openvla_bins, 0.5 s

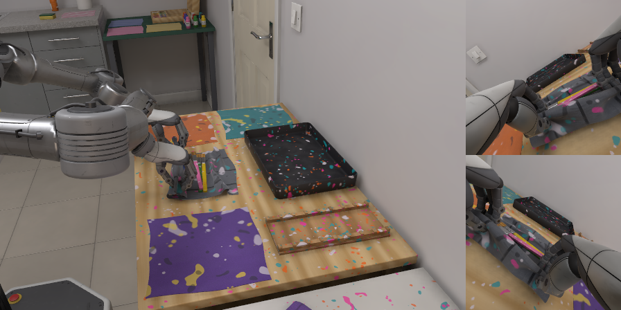R -148 73 1087, 7 82 57, 97 -19 14, 12, tips 17 39 133, 25 68 135, 7 66 135, -11 63 131. L -167 -19 1216, 31 84 44, -93 37 -4, 0, tips 18 -45 133, 24 -60 135, 7 -58 134, -11 -56 132. Base. Camera 1427, -4 -87 -49

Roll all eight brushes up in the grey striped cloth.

128 128 128 128 128 128 17 128 127 128 128 128 128 128 128 127 128 127 128 128 128 128 128 128 128 1 128 128 128 128 128 128 128 128 128 128 128 128 128 128 128
